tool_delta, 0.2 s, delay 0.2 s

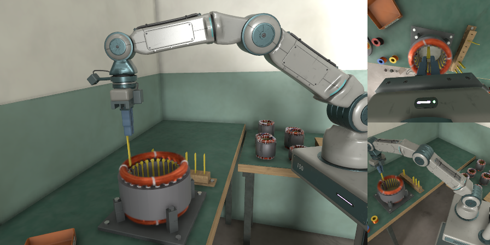R -162 198 658, -1 100 0, 6 0 100, 9. Base. Camera 459, -1 27 96, 100 4 0

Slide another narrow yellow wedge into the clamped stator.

R500500515500500500491 B500500500
